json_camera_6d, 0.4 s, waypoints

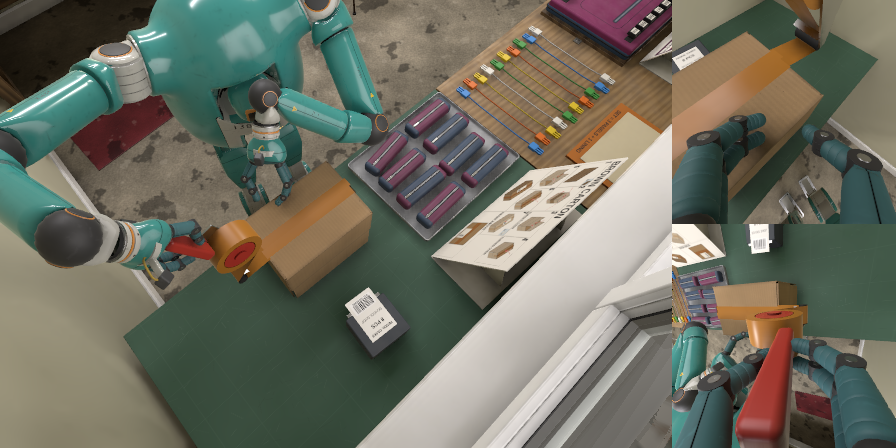R -261 43 730, 31 11 95, -69 70 14, 17, tips 0 -19 145, 12 15 145, -12 15 146. L -164 -66 981, -5 89 45, -99 -10 9, 40, tips 0 29 145, 12 -28 146, -12 -29 147. Base. Camera 1096, -2 -38 -93
{"right": {"position": [-0.261, 0.043, 0.730], "rotation": [0.652, 0.701, -0.289, -0.694, 0.705, 0.145], "gripper": 0.017, "thumb": [0.000, -0.019, 0.145], "index": [0.012, 0.015, 0.145], "middle": [-0.012, 0.015, 0.146]}, "left": {"position": [-0.164, -0.066, 0.981], "rotation": [-0.128, 0.443, -0.887, -0.991, -0.101, 0.093], "gripper": 0.040, "thumb": [0.000, 0.029, 0.145], "index": [0.012, -0.028, 0.146], "middle": [-0.012, -0.029, 0.147]}, "base": [0.000, 0.000, 0.000]}

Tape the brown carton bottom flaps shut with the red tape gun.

{"right": {"position": [-0.292, 0.091, 0.753], "rotation": [0.661, 0.700, -0.272, -0.610, 0.712, 0.349], "gripper": 0.001, "thumb": [0.000, 0.003, 0.135], "index": [0.012, 0.002, 0.141], "middle": [-0.012, 0.002, 0.142]}, "left": {"position": [-0.162, -0.060, 0.993], "rotation": [-0.111, 0.457, -0.883, -0.992, -0.104, 0.071], "gripper": 0.044, "thumb": [0.000, 0.029, 0.145], "index": [0.012, -0.027, 0.146], "middle": [-0.012, -0.037, 0.149]}, "base": [0.000, 0.000, 0.000]}
